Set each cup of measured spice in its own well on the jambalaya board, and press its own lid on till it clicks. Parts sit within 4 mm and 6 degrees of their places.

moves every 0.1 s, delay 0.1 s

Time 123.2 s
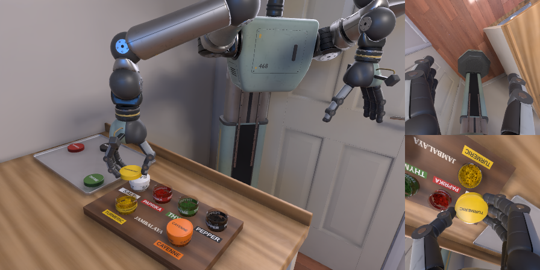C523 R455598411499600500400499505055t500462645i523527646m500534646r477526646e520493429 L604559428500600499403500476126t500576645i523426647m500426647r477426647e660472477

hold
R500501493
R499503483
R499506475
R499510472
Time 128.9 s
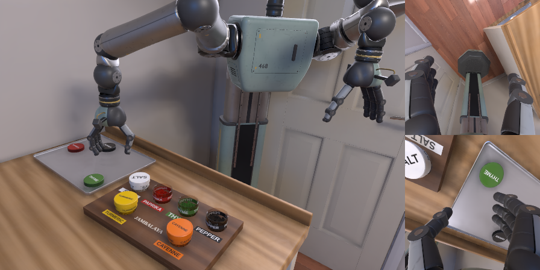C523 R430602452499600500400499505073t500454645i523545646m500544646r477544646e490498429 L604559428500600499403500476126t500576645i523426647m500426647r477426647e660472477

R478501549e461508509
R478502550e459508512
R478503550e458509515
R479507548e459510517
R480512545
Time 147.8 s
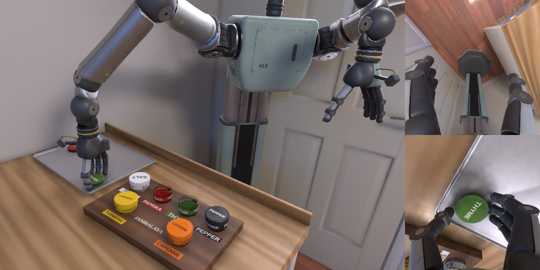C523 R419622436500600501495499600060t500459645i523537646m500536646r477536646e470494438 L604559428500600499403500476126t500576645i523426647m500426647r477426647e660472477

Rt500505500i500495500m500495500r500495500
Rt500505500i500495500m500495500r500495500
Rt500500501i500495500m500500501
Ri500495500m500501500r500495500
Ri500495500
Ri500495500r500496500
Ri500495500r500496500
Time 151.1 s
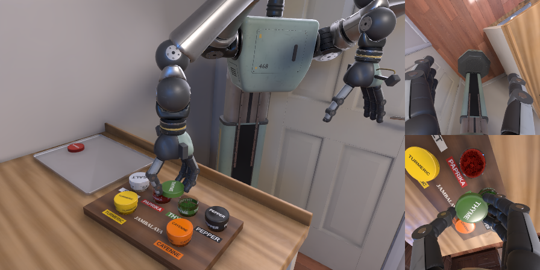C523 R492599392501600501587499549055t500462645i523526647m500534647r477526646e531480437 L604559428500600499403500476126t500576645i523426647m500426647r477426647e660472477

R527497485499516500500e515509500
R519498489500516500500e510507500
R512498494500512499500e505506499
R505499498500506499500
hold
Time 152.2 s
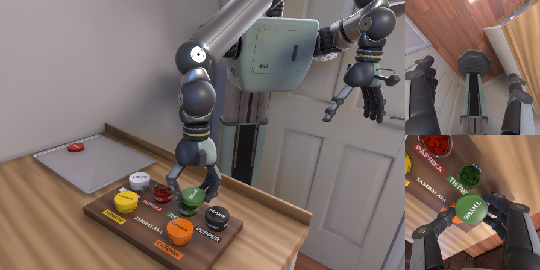C523 R499599389501600501595498530055t500462645i523526647m500534647r477526646e538483438 L604559428500600499403500476126t500576645i523426647m500426647r477426647e660472477

R491510529
R494516521500500501500
R498519510
R500516503
R500510501
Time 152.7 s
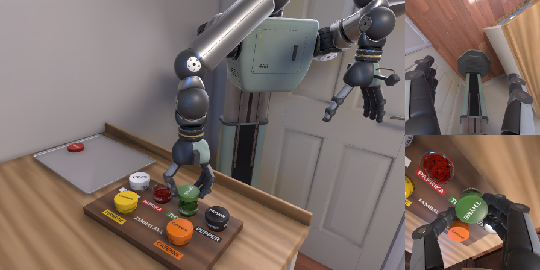C523 R496606399501600501595499530055t500462645i523526647m500534647r477526646e540487437 L604559428500600499403500476126t500576645i523426647m500426647r477426647e660472477

R500507501
R500506502
R500505502
R500504501
hold
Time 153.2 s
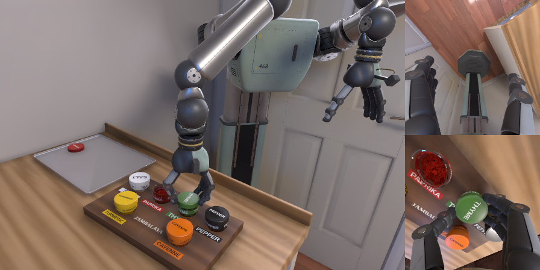C523 R496611399501600501595499530055t500462645i523526647m500534647r477526646e539489436 L604559428500600499403500476126t500576645i523426647m500426647r477426647e660472477

R500500501
hold
hold
hold
R500504501t500520496i500489497m500489498r500490498
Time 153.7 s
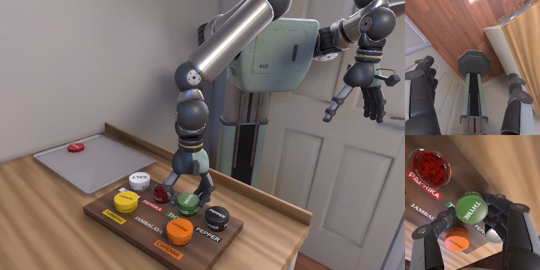C523 R496611399501600501595499530055t500462645i523526647m500534647r477526646e539489436 L604559428500600499403500476126t500576645i523426647m500426647r477426647e660472477

R500508501t500523495i500487497m500487497r500488497
R500510502
R500512502t500523495
Rt500524494i500488497m500488498
hold
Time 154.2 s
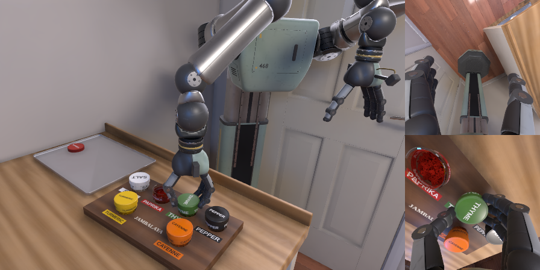C523 R496612399501600500595500530054t500462645i523525646m500533646r477525646e539491435 L605559429500600499403500476126t500576645i523426647m500426647r477426647e660472477

R500505502
R500501502
R500501502500500500500
hold
R500501502
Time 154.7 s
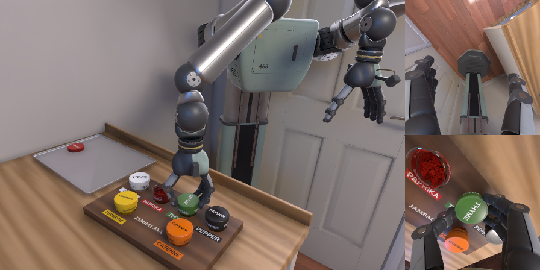C523 R496612399501600500595499530054t500462645i523525646m500534646r477525646e539490435 L604559428500600499403500476126t500576645i523426647m500426647r477426647e660472477

hold
Rt500518496i500491498m500491499r500491498
Rt500506500i500497500m500497500r500497500
R500500502t500499500i500501500m500501500r500501500
hold
Ri500501500m500501500r500501500
Rt500499500i500501500m500501500r500501500
Rt500498500i500503500m500503500r500503500
R500499501t500494500i500510500m500507500r500510500
R500498501t500491500i500514500m500507500r500517500
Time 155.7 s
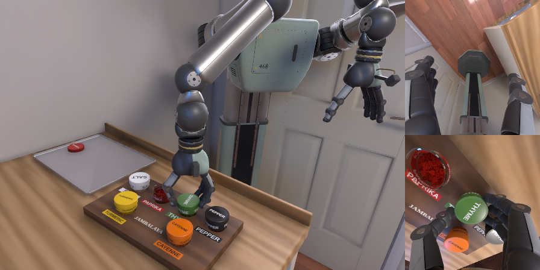C523 R496612399501600500595499530060t500459645i523528646m500536646r477528646e539490436 L604559428500600499403500476126t500576645i523426647m500426647r477426647e660472477

Rt500494500i500513500r500514500
R500497501t500498500i500508500m500502500r500508500
R500493501t500502500r500502500
R500489501t500503500
R500485501t500503500
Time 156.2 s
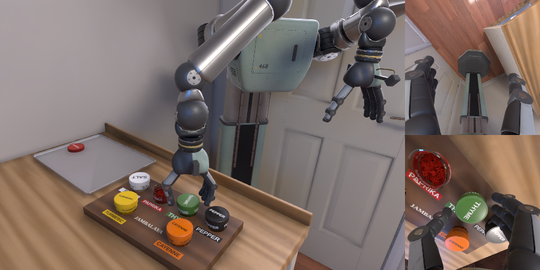C523 R496610399501600500595499530071t500453645i523542646m500542646r477542646e540488436 L604559428500600499403500476126t500576645i523426647m500426647r477426647e660472477

R499482502
R491481508500501500500
R481482516500502500500
R470488526500503500500
R461494533e479494495
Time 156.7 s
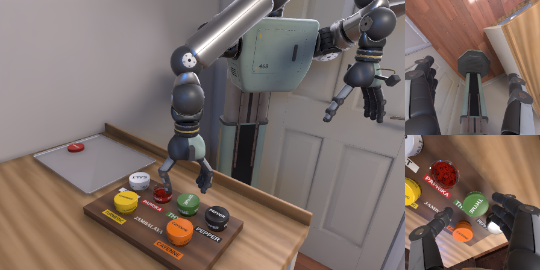C523 R490601403501600500596499528069t500455645i523542646m500542646r477542646e538482438 L604559428500600499403500476126t500576645i523426647m500426647r477426647e660472477

R456499536500502500500e473497492
R455500535500503500500
R456501535500503500500
R457501536500503500500
R457500536
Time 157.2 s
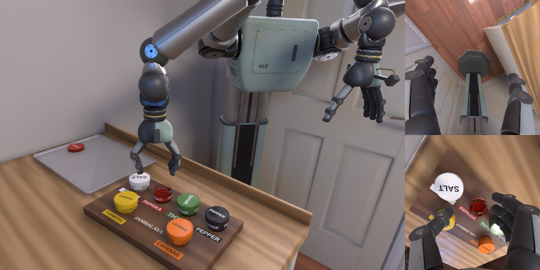C523 R465601424501600500597499523069t500455645i523542646m500542646r477542646e521482434 L604559428500600499403500476126t500576645i523426647m500426647r477426647e660472477

R457500536501502501500
R457500536501503501500
R457500535500503500500
R458501535500502500500e455504501
R457501536500502501500
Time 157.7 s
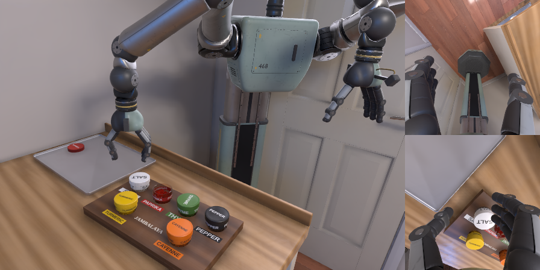C523 R443601441501600500598499519069t500455645i523542646m500542646r477542646e498484433 L604559428500600499403500476126t500576645i523426647m500426647r477426647e660472477

R457500536500503501500
R458499535500503500500
R458500536500502500500
R458500535500502500500
R458500535500503501500
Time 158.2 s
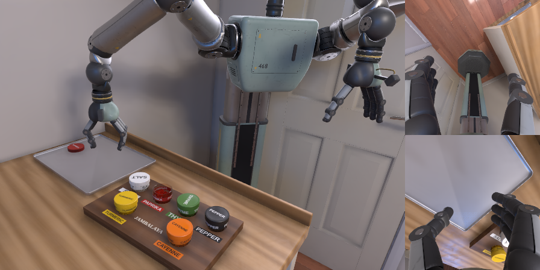C523 R418602462501600500599499514069t500455645i523542646m500542646r477542646e473489438 L604559428500600499403500476126t500576645i523426647m500426647r477426647e660472477

R458500535500503501500
R457501536500503500500
R458502535500502500500
R459507535500502501500
R461511533500502501500
